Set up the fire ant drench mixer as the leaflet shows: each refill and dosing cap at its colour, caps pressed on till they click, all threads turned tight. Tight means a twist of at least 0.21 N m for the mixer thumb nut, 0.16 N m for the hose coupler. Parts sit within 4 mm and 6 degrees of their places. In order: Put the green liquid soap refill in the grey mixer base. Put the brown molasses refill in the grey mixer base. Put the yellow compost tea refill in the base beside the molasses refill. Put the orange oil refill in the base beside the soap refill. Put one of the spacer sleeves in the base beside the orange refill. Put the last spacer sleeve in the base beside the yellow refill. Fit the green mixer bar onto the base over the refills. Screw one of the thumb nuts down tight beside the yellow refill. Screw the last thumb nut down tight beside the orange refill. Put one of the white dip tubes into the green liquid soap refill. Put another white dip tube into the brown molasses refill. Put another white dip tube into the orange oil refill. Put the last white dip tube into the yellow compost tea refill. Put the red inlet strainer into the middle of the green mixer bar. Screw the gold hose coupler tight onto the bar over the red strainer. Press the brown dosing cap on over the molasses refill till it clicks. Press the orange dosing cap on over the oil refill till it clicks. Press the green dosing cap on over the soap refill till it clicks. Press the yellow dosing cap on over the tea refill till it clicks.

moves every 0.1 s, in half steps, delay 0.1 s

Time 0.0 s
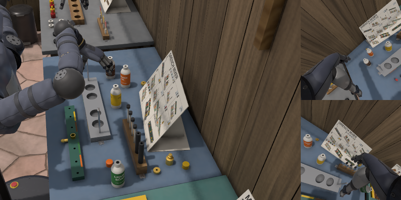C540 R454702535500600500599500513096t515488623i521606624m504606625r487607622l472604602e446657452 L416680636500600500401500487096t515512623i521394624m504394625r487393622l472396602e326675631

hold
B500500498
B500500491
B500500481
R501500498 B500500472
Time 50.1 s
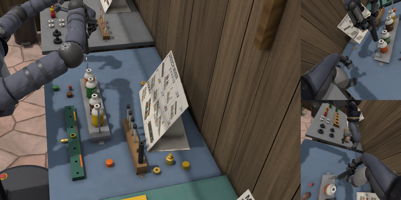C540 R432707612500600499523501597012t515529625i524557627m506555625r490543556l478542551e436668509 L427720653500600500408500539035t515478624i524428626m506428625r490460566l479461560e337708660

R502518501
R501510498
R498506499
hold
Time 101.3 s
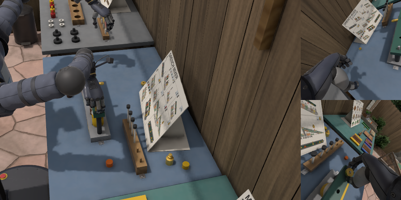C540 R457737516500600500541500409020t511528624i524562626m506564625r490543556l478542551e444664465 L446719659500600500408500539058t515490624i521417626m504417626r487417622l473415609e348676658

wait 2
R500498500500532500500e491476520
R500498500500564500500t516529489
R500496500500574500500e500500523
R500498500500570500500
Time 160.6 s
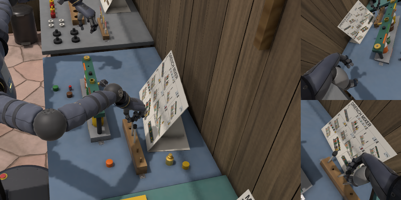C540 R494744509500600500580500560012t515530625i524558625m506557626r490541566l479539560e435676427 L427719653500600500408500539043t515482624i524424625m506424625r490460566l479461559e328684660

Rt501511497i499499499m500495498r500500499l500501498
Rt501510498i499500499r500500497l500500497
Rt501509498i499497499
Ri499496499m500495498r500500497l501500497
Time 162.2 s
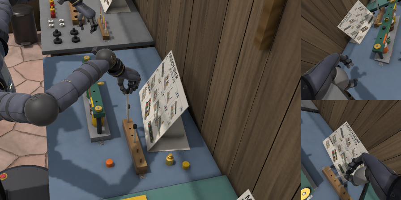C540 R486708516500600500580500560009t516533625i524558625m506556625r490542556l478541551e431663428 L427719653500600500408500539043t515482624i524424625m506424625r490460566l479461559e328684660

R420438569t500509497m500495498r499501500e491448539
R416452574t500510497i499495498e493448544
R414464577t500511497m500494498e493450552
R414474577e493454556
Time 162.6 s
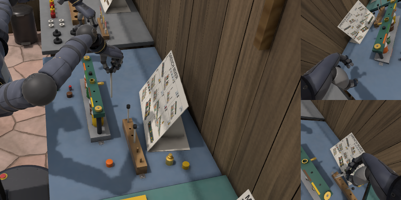C540 R468695532500600500580500560009t515533624i524558625m506556625r490543556l478541551e429651437 L427719653500600500408500539043t515482624i524424625m506424625r490460566l479461559e328684660

R419490571e493462556
R430506561e495470553
R450524543e500482539
R472534525e504494525
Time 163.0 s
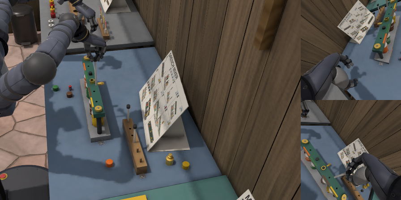C540 R451694547500600500580500560009t515533624i524558625m506556626r490543556l478541551e427642449 L427719653500600500408500539043t515482624i524424625m506424625r490460566l479461559e328684660

R488532509
R497524501
R501514498
R500508500
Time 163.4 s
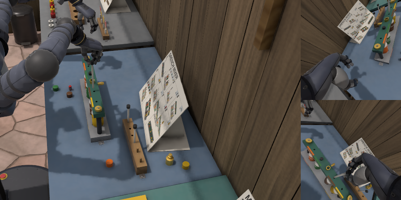C540 R449700549500600500580500560009t515533624i524558625m506556626r490543556l478541551e428642453 L427719653500600500408500539043t515482624i524424625m506424625r490460566l479461559e328684660

R500504500
hold
hold
hold
R502504497
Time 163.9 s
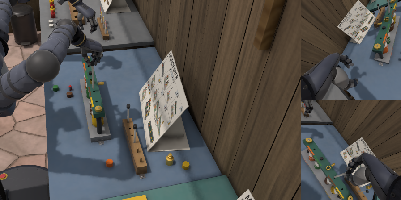C540 R449701549500600500580500560009t515533624i524558625m506556626r490543556l478541551e429642453 L427719653500600500408500539043t515482624i524424625m506424625r490460566l479461559e328684660

R504506493
R503508495
R502510497
R501512498
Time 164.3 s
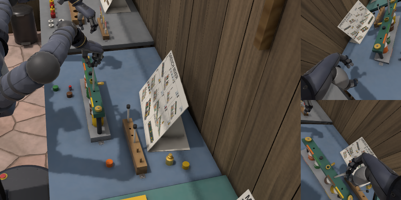C540 R449703548500600500580500560009t515533624i524558625m506556626r490543556l478541551e429643452 L427719653500600500408500539043t515482624i524424625m506424625r490460566l479461559e328684660

R500510500
R499510502
R500510500
hold
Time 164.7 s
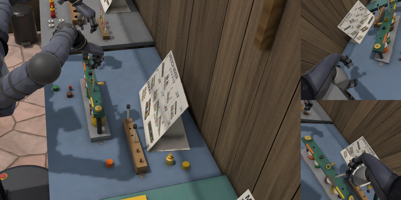C540 R449705548500600500580500560009t515533624i524558625m506556626r490543556l478541551e430644452 L427719653500600500408500539043t515482624i524424625m506424625r490460566l479461559e328684660

R498502499
hold
Rt501511497m499493497r500500499
R500504500
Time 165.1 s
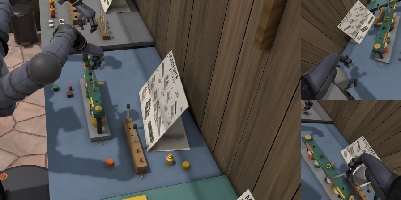C540 R449706548500600500580500560009t515533624i524558625m506556626r490543556l478541551e430644452 L427719653500600500408500539043t515482624i524424625m506424625r490460566l479461559e328684660

R498524503
R497548505
R498564503e514512515
R499574502e516516516
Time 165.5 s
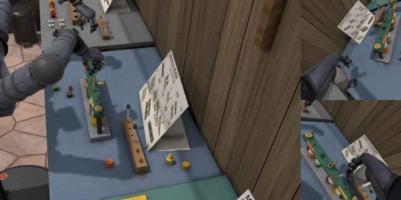C540 R449713548500600500580500560008t516533624i524558625m506555625r490543556l478541551e432646454 L427719653500600500408500539043t515482624i524424625m506424625r490460566l479461559e328684660

R500576500e522524518
R498574499e525528517
R500564500e520526517
R500554500
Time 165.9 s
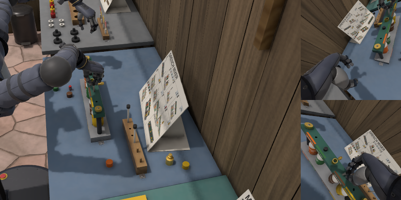C540 R449728549500600500580500560008t516533625i524558625m506555625r490543556l478541551e436650458 L427719653500600500408500539043t515482624i524424625m506424625r490460566l479461559e328684660

R500538500
R498524499
R498510499
hold
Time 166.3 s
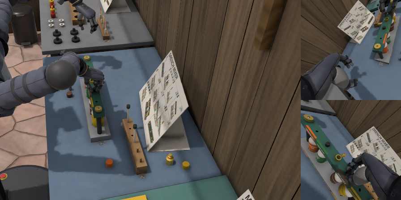C540 R449737549500600500580500560008t516533625i524558625m506555625r490543556l478541551e439655460 L427719653500600500408500539043t515482624i524424625m506424625r490460566l479461559e328684660

hold
R500498500t500507498i499497499m500497498 L510490478t500498500i500501500m500501500
R501496498t500502500i500499500m500499500 L523482453t500493499i500503499m500503499r500500499l500500499
R501496498t500499500i500501500m500501500 L538482423t500497500i500502500m500501500r499500500l500501500
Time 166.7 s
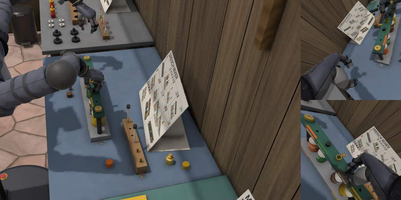C540 R449737549500600500580500560009t516533625i524558625m506555625r490543556l478541551e439655460 L429718650500600500408500539042t515481624i524424625m506424625r490460566l479461559e329683660

R501494498t500498500i500502500m500502500 L549488399t500501500l500500501e551458492
R501478498t500497500i500504500m500504500 L556494387r500500501l500500501e561448487
R504460493t500495500i500506500m500507500r500500501l500500501 L558498384e568448482
R514448469500502500500t500493500i500509500m500512500r500500503l500499503 L557502383e577452475
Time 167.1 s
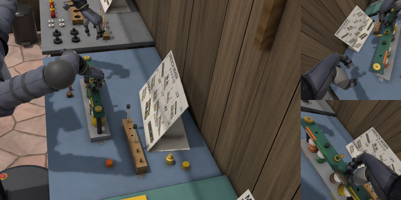C540 R449734548500600500580500560015t516530625i524561625m506558626r490543556l478541551e438654460 L440716628500600500408500539040t515480624i524426625m506425625r490460566l479461560e340674658

R526444439500504500500t500495500r500499504 L557504383e581452468
R537450413500506500500i499504500r500498507l501498506 L558504381e586454460
R546460397500506500500m501502500r500499504l500500504 L558506381e588458452
R549468392500506500500r500501503l500500503 L557508383e590462444
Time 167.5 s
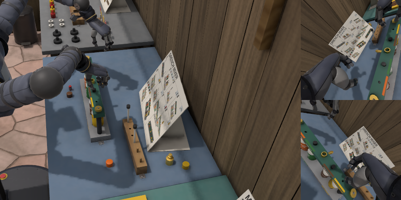C540 R456722534500600500582500558030t516524625i524569625m506569626r490541562l478540556e432651444 L453717602499600500408499539040t515481624i524426625m506425625r490460566l479461560e359663651

R549476392500506500500r500500502l500500502 L557510385e589466434
R547480391500508500500r500500502 L557512385e589474427
R547484391497508501500e461562415 L557514385e587482418
R550488390497508501500r500499501l501500501 L556516384e582488414
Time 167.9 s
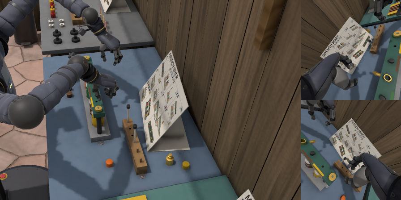C540 R467717509500600501585499553030t515524625i524569625m507569626r490541565l478540559e423659421 L466719576499600500408499539040t515481624i524426625m506425625r490460566l479461560e379656636

R551494388500508500500 L557518385e578498409
R547498395500506500500r500499501 L556522387e574506404
R542502404498506499500 L555526389e569516401
R536506419498506499500 L553530397e560526405
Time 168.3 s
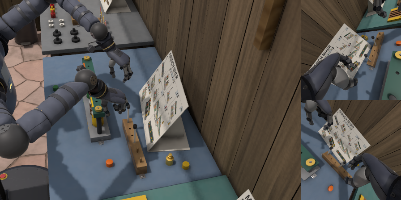C540 R476716488500600501587500549030t515524625i524569625m507569626r490540566l479540559e414672406 L477723553499600500408499539040t515481624i524426625m506425625r490460566l479461560e397655616

R530510436e484542479 L547534407e549534411
R521514456498502499500 L536540431
R512516475 L525544457
R505508491500502500500 L513538482e518534485
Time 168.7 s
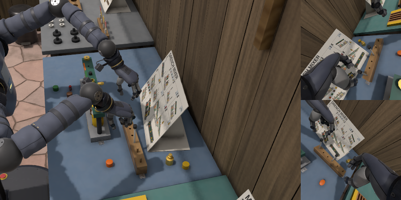C540 R483719472500600500589500546030t515524625i524569625m507569626r490540566l479540559e410681401 L488732531499600500408499539040t515481624i524426625m506425625r490460566l479461560e409663597

L504528498e510526503
L500514504e504512505
L499504502e501504503
hold
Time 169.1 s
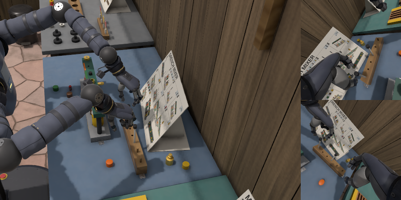C540 R484719472500600500589500546030t515524625i524569625m507569626r490540566l479540559e409681401 L489738530500600500408500539040t515481624i524426625m506425625r490460566l479461560e412668595

hold
L499516502t500496500i500504500m500504500
R499500502 L499530502t500495500i500505500m500505500
L497530501t500495500i500505500m500505500
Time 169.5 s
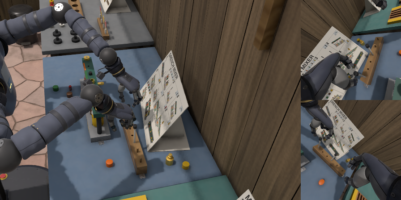C540 R484719472500600500589500546030t515524625i524569625m507569626r490540566l479540559e409681401 L489740530500600500408500539037t515479624i524428625m506427625r490460566l479461560e412669595

L498520499t500496500i500505500m500505500
L498510499t500496500i500505500m500505500e502510504
Lt500496500i500505500m500505500e502508504
Lt500496500i500505500m500505500
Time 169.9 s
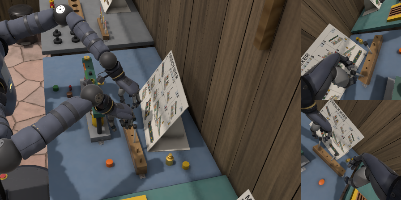C540 R484720472500600500589500546030t515524625i524569625m507569626r490540566l479540559e409681401 L488744530500600500408500539025t515474624i524434625m506434625r490460566l479461560e413671595

Lt500496500i500505500m500505500
Lt500496500i500505500m500505500
Lt499496500i500505500m500505500
Lt499496500i500506500m500505500
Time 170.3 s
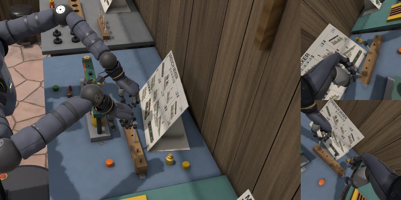C540 R484720472500600500589500546030t515524625i524569625m507569626r490540566l479540559e409681401 L488744530500600500408500539014t516469624i524440626m506440625r490460566l479461560e413672595

Lt500498500i500504500m500505500
Lt500500499i500500499m500505500
Lt501495499i499503499m500501499
R500494500t500497500i500504500m500503500 L500496500t501489497i499505498m500502498r500500498l500500498
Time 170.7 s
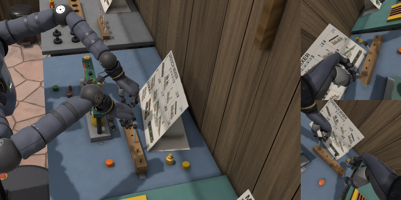C540 R484720472500600500589500546030t515524625i524569625m507569626r490540566l479540559e409681401 L488744530500600500408500539011t515470625i524443626m507444626r490460566l479461560e413672595

R501472503t500495500i500505500m500505500 L500476500t501488497r500500497l501500497
R504446509 L500452500t501490497
R513424529 L499436502m499504498r500500497l501499497
R524418551i500501500 L497428505t501491498r500500497
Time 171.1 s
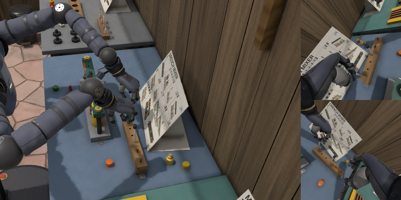C540 R485711473500600500589500546039t515520625i524574625m507574626r490540566l479540559e410679402 L488737530500600500408500539009t515467624i524443626m507443625r490460563l479461557e412670596

R534450573 L490420513i499506498l500500498e481460512
R541496584 L481412528500498500500r500500497l500500498e472450525
R540548579 L461414551500496500500l500500498e458446552
R533588567 L444422572500494500500t501490497i498506498r500499497l500499498e443448574
